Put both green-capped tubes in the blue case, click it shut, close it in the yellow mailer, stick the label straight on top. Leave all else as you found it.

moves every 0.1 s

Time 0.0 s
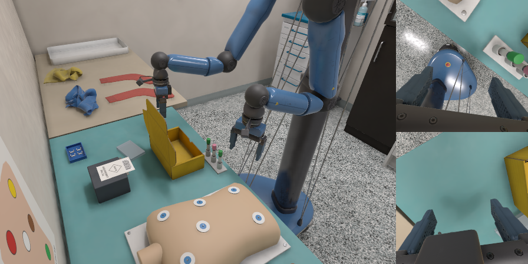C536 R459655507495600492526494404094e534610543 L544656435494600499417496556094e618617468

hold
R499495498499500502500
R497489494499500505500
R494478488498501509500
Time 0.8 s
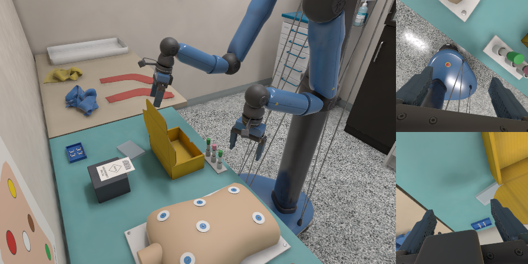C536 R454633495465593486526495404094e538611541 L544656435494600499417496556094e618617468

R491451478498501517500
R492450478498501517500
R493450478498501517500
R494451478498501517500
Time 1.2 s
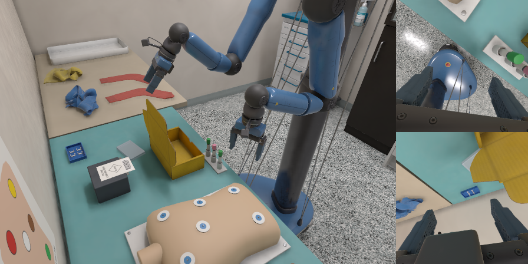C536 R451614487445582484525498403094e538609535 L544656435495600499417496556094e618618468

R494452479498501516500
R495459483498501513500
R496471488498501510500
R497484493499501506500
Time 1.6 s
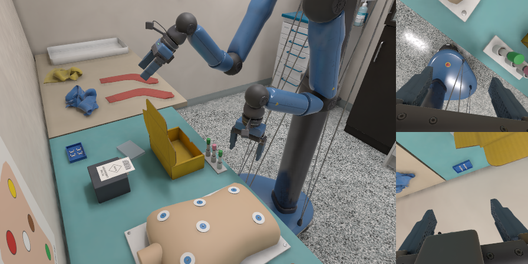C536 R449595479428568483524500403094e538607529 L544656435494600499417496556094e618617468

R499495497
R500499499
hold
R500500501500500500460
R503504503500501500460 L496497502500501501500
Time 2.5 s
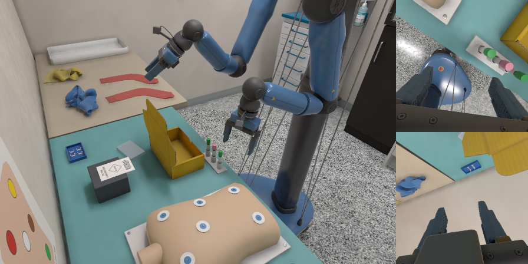C536 R453600483426566490514500401055e545612533 L538651439487599497420491559094e617618464

R525530530500516502500 L461475510503507514500
R525531531500517501500 L461475501505508514500
R525532530500517501500 L462476492506508514500
R525532530501517501500 L465478486506508514500
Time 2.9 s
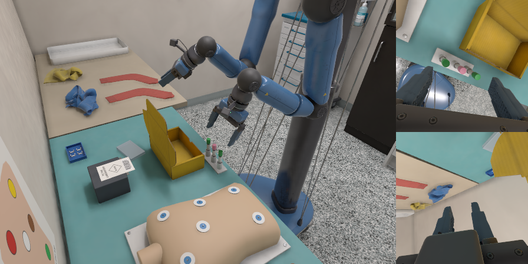C536 R466616499424564511486500401032e558618542 L519639440463593506433469567094e606621462

R525532530501517501500 L470479484506508514500
R526532530501517502500 L475480485506507513500
R527531531501517501500 L479482486506507513500
R526531531501516501500 L485486488505506511500
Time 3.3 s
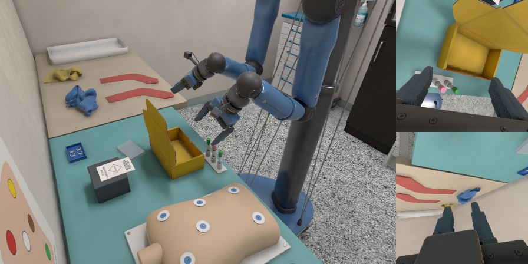C536 R476628510427562529463500407032e568622551 L508631434449584518447453571094e596623459

R527531531501516501500 L490491491503504508500
R527531531501517501500 L494494494
R527531531501517501500
R526530530501516501500 L500500500500500501500
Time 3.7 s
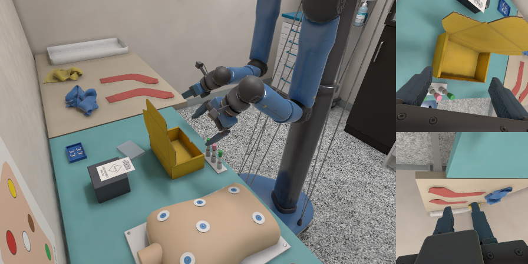C536 R487642524436560547441500419032e575623559 L504627431442578524456445571094e593623458

R526529528500516501500 L501500500
R522524523500513501500
R515517517501509500500
R508509509501506500500
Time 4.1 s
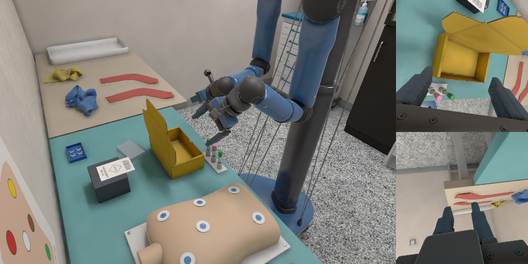C536 R498655537447559561425500434032e578623564 L504627431441577524457445571094e593623458

hold
R500500500
R500500500
hold
R500497500 L500497500
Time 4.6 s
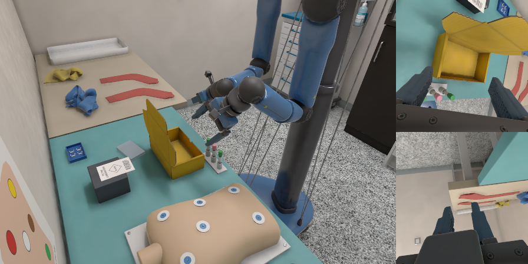C536 R499656538448558563423500436032e578623564 L504627431441577524456445571094e593623458

R500490500e500491500 L500490500e499491499
R500482500e500482500 L500482500e499482500
R500478500e500479500 L500478500e499479499
R501478500e500480500 L500478500e498480499
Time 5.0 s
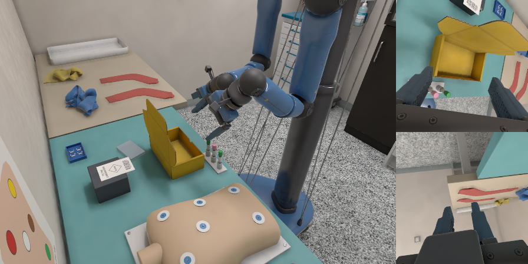C536 R499650537448558563423500436032e578617564 L504621431441577524456445571094e593617458

R500480500e500480500 L500480500e500480500
R500487500e500482500 L500487500e502482502
hold
hold
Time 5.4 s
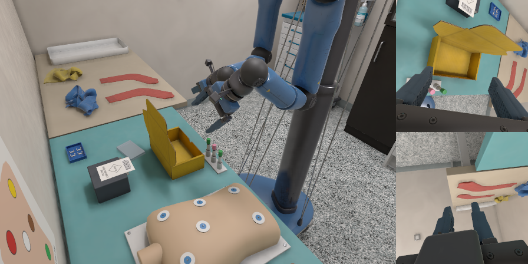C536 R499643537448558563423500436032e578610564 L504614431441577524457445571094e593610458

hold
hold
hold
B500500501
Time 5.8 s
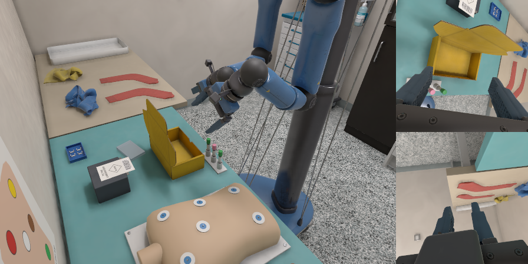C536 R499643537448558563423500436032e578610564 L504615430441577524456445571094e593610458

B500500507
B499501517
B499501527
B499502535
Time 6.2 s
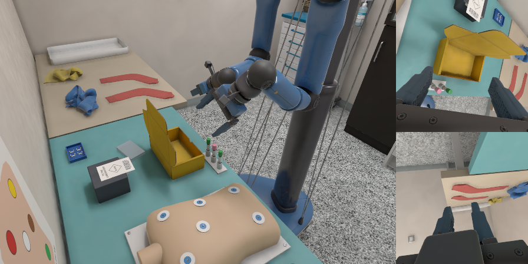C536 R498643531445558559427500432032e576610562 L509614424440577520452445568094e596610457

B498502543
B498502551
B498502559
B498503565
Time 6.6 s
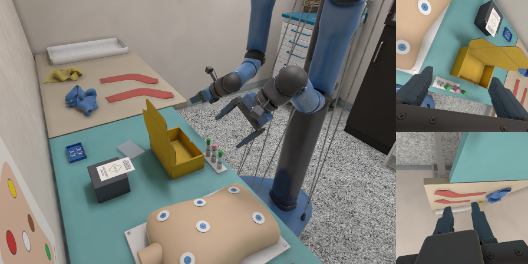C536 R497643512435558549440500420032e569610557 L526614409437577510441445559094e605610456

B497503570
B497503573
B497503576
B497503577
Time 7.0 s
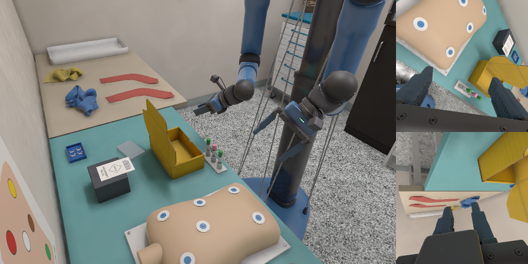C536 R502643486426558533460500409032e562610547 L554615392437577495429445544094e619610457

B497503578
B497503577
B497503575
B497503572
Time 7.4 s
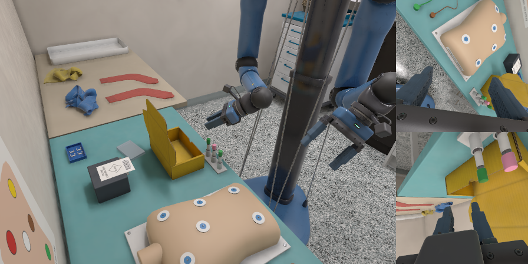C536 R512643462420558514482500402032e556610535 L585615383439577480421445526094e634610461

B497503568
B498503562
B498502556
B498502549
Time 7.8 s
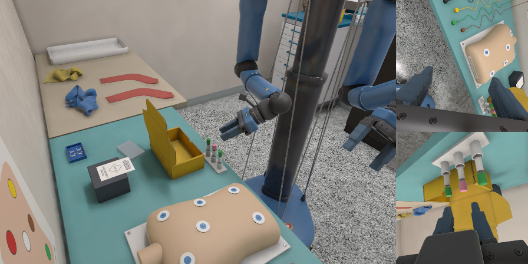C536 R524643444419558499501500400032e554610524 L610615381444577469417445511094e644610467

B498502541
B499501532
B500500522
B500500513
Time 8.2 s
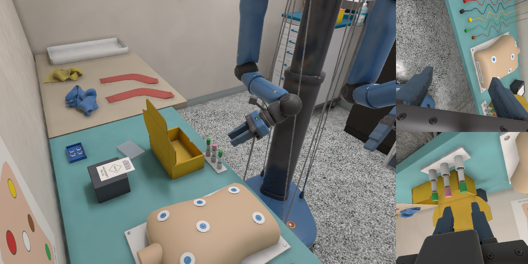C536 R531643437419558492510500401032e553610518 L622614382447577464417445503094e649610471

hold
hold
hold
hold
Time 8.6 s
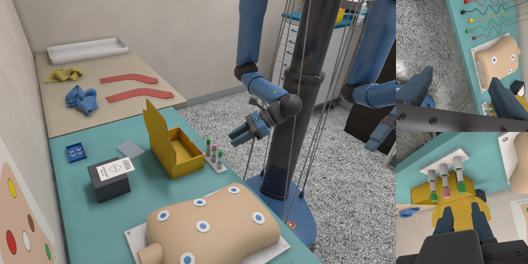C536 R531643437419558492510500401032e553610518 L623614382447577464417445503094e649610471

R498505500
R495511499
R492519498500499500500
R489524497
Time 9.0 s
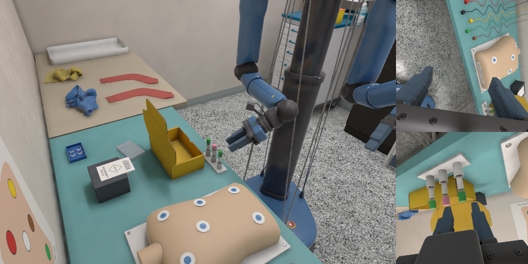C536 R529648436419558491511500401032e553610518 L623614382447577464417445503094e649610471

R487523498500499499500
R488519498
R490513499
R494508499
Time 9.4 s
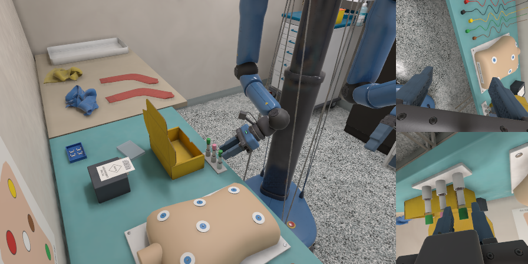C536 R523657435420559491512500401032e553610518 L623614382447577464417445503094e649610471

R497503499
hold
hold
R500500501500500500479
hold
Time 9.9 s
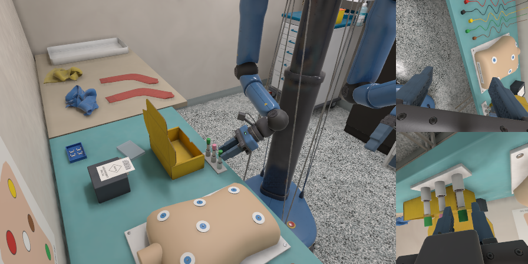C536 R523657435420559490512500401032e553610518 L623614382447577464417445503094e649610471

hold
hold
hold
hold
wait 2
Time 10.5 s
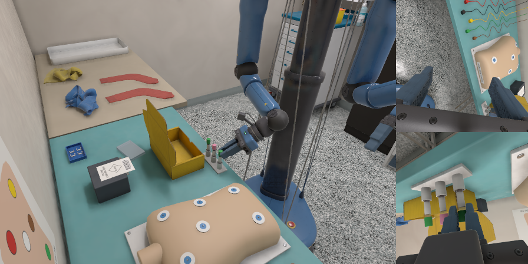C536 R523657435420559491512500401015e553610518 L623614382447577464417445503094e649610471

R500494500
R500487499
R498477497499500500500
R495469493498501499500
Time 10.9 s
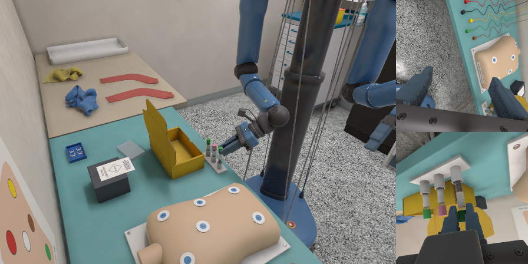C536 R522652435420559490512499401015e553610518 L623614382447577464417445503094e649610471

R489466484495503497500
R482467475492503495500
R476470468491504493500
R474474464490504492500
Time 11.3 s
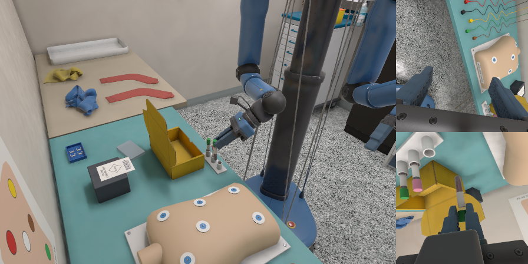C536 R517639427424563488508490401015e554610511 L623614382447577464417445503094e649610471

R473475463489503492500
R472476463489503492500
R472476463489504492500
R472476464489504492500
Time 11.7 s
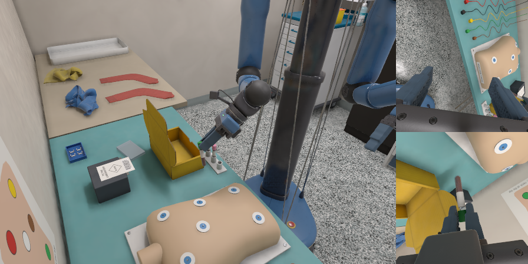C536 R504628410431570482499474403015e551608495 L623614381447577464417445503094e649610471

R473475464489503492500
R475477466490503492500
R480482474492502494500
R486488483494501496500
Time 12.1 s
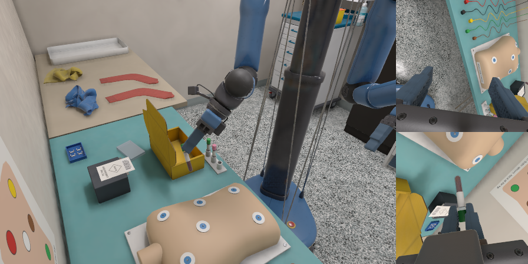C536 R492617393440575473490459409015e545603481 L623615381447577464417445503094e649610471

R494494492
hold
R501499501
hold
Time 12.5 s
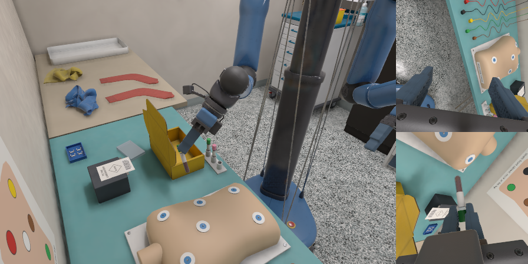C536 R490615391441575471489457410015e544602479 L623614382447577464417445503094e649610471

hold
B503494500
B508484499
B514473498
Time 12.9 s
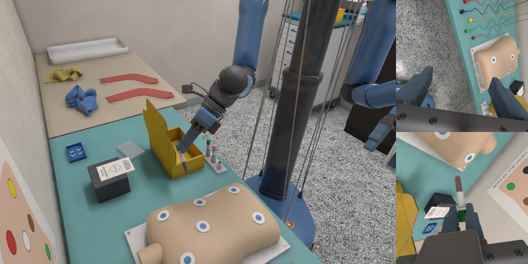C536 R488615391440575471489457410015e540602479 L621615381447577464417444503094e646610471

B520464497
B524456497
B527450496
B528446496
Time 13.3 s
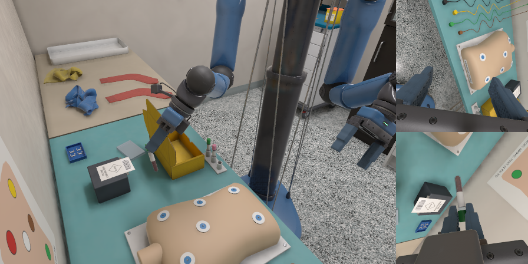C536 R464616392441575472488457411015e519602480 L596615381447577465417445504094e624610470

B529445496
B528446496
B527449496
B525454497
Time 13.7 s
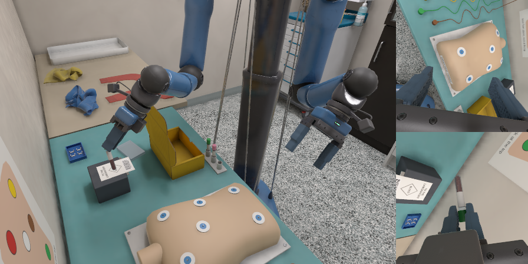C536 R435616394440576473487457411015e491602481 L567614381447577466417445505094e596610470

B521461497
B516469498
B511479498
B506490499
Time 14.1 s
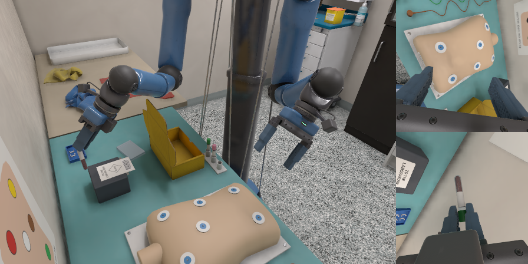C536 R416616394441576473486457411015e474602481 L549615381447577466417445506094e579610470

hold
hold
hold
hold
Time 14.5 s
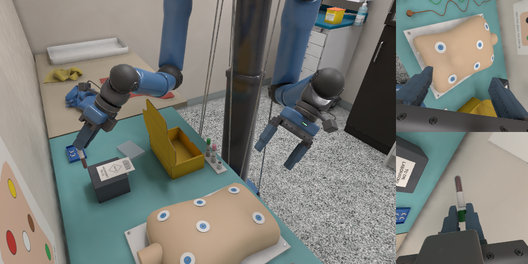C536 R418615394440575473486457411015e474602481 L550615381446577466417445506094e579610469

hold
hold
hold
R501499500
